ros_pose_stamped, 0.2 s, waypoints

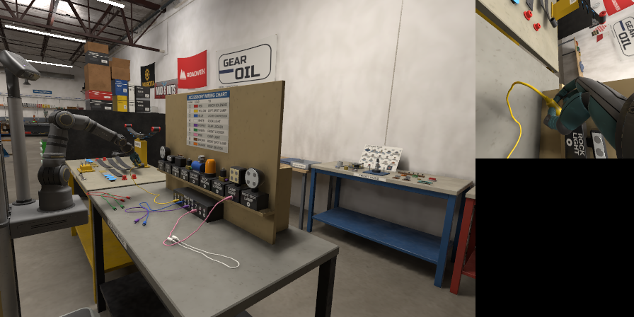R 507 170 1072, 32 -21 -92, 65 76 6, 3, tips 14 28 90, 15 49 92, 5 37 53. Base. Camera -23 -1434 1383, 64 76 -15, 77 -64 4
pose: {position: {x: 0.5070, y: 0.1699, z: 1.0720}, orientation: {x: 0.344, y: 0.918, z: -0.041, w: 0.191}}
gripper: {position: 0.0028}
thumb: {thumb_x: 0.0144, thumb_y: 0.0278, thumb_z: 0.0898}
index: {index_x: 0.0153, index_y: 0.0491, index_z: 0.0917}
middle: {middle_x: 0.0055, middle_y: 0.0375, middle_z: 0.0528}
base: {forward: 0.0000, left: 0.0000, turn_left: 0.000}

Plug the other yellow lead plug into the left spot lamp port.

pose: {position: {x: 0.5243, y: 0.1868, z: 1.0747}, orientation: {x: 0.199, y: 0.960, z: 0.002, w: 0.199}}
gripper: {position: 0.0000}
thumb: {thumb_x: 0.0173, thumb_y: 0.0428, thumb_z: 0.0818}
index: {index_x: 0.0185, index_y: 0.0341, index_z: 0.0818}
middle: {middle_x: 0.0055, middle_y: 0.0375, middle_z: 0.0527}
